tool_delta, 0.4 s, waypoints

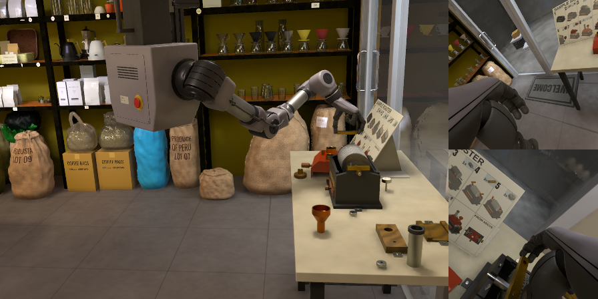R 465 428 1703, -1 100 -1, 99 1 -12, 71, tips 15 3 124, 24 89 125, 5 88 125, -12 43 55, -28 40 51. L -144 316 2088, 0 100 -1, -75 0 -66, 40, tips 15 -19 124, 23 -74 125, 5 -75 126, -13 -75 122, -34 -75 109. Base. Camera 662, -1 27 96, 100 5 0

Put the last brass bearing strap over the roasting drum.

R526514540499501500486t501513500i499493500m500494499r500499501l500500500 L500500500500500500499t500501500i500499500m500499500r500500500l500500500 B500500500
